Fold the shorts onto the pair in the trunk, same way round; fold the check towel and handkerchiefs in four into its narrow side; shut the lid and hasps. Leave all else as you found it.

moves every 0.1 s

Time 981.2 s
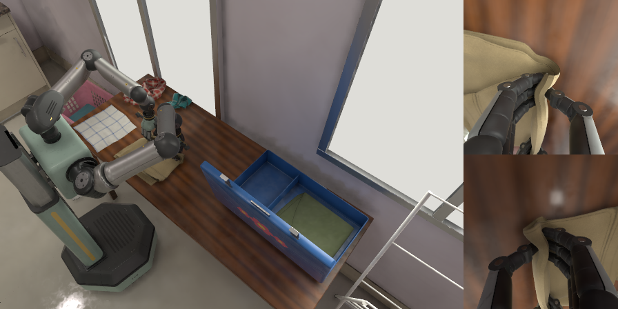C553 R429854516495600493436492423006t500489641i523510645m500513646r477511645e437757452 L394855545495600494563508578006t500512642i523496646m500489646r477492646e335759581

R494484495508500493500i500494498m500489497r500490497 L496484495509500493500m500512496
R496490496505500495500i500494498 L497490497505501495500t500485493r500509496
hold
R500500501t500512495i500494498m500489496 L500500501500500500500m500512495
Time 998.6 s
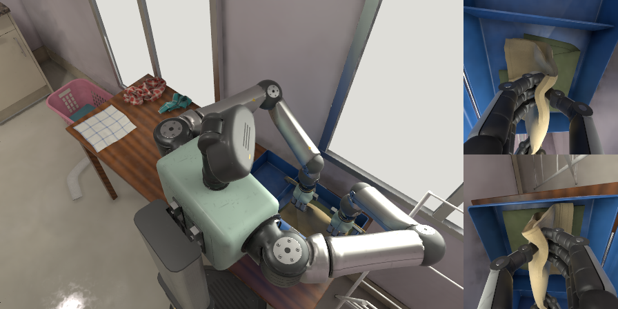C553 R606822397506600507433509427006t500489642i523508645m500513647r477509646e616706333 L573823428506600507567491573006t500513642i523497646m500489647r477493645e528702463

R508514512 L509514512502500498500e498519501
R508514511502500498500 L508514511502500498500e497520503
R508514511 L507515512
R509515511502500498500 L508515511502500498500e500518498
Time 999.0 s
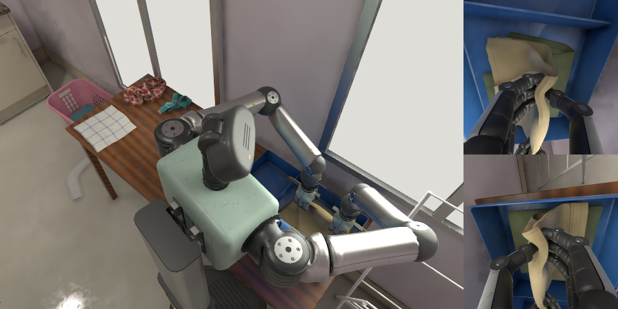C553 R611829403508599509433512427006t500489642i523508645m500513647r477509646e615711338 L578830433508599509567488573006t500513643i523498646m500489647r477493645e528710463

R508516510 L508515510e498521499
R508515510502500499500 L508515510501500498500e499519498
R508515511502500498500 L508515511502500498500e499519497
R507516511502500498500 L508516511502500498500e498522497
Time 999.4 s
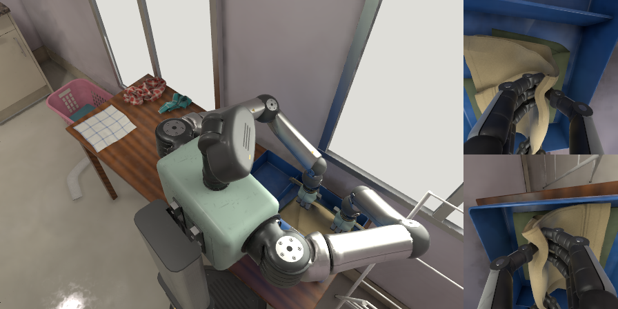C553 R615836407511599512434516427006t500489642i523508645m500513647r477509646e614716342 L582837438510599512567484573006t500513643i523498646m500489647r477493645e527718463

R508515511 L508515511502500498500e498519496
R508515511502500499500 L508516511
R508515511502500498500 L509516511501500498500
R508515510e494519508 L508514511501500498500e498519494
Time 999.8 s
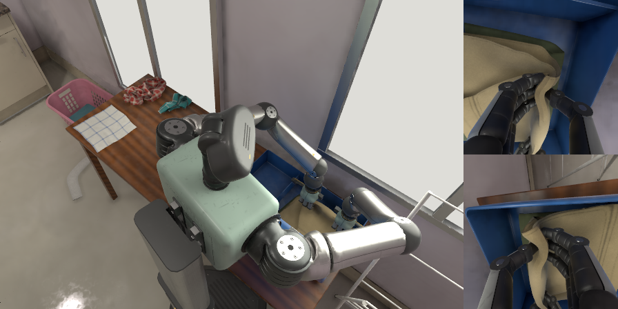C553 R620844412512598514434518427006t500489642i523508645m500513647r477508646e612721346 L587845442512598513567482572006t500513643i523498646m500489647r477493645e527725460

R507514509501500499500e493519507 L506513511502500499500e497519494
R506512508501500499500 L505512510e499514492
R505509508501500499500 L505510507501500498500e502509492
R504507506501500499500 L504507506e502507493
